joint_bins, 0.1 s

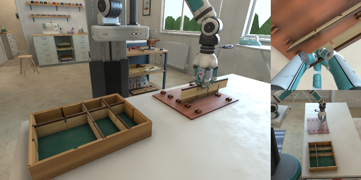R joints -34 50 91 -1 38 23, 561 330 102, 0 0 -100, 98 22 0, 6, tips 0 -1 145, 9 -1 148, 7 15 145, -6 15 144, -9 -1 148. Torso joints 791. Base. Camera 1113 -179 366, -87 29 -39, 32 95 0

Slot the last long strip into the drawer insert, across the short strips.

132 120 133 128 131 124 36 128 128 128 128 128 128 128 128 128 128 128 128 128 128 128 128 128 128 128
